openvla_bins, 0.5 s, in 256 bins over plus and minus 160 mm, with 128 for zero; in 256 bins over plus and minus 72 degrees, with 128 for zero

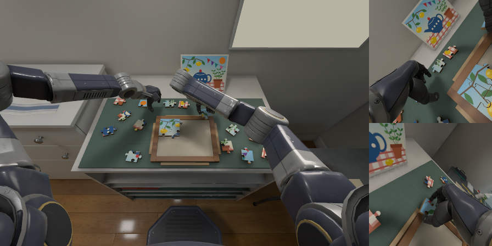R 105 -58 705, 3 58 82, 98 -19 10, 27, tips 15 17 125, 15 75 126, 6 44 68, -10 41 61, -22 40 56. L -143 -89 727, 1 57 82, -41 75 -52, 32, tips 15 -14 125, 15 -79 125, 6 -44 74, -10 -41 66, -21 -39 60. Base. Head 0 54. Camera 605, 0 -59 -81

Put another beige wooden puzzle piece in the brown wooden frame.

80 144 119 128 134 136 33 127 128 128 128 128 128 128 128 128 128 128 128 128 128 127 111 132 124 128 155 166 85 128 128 128 128 128 128 128 128 128 128 128 128 128 128 128 128 128 128 128 128
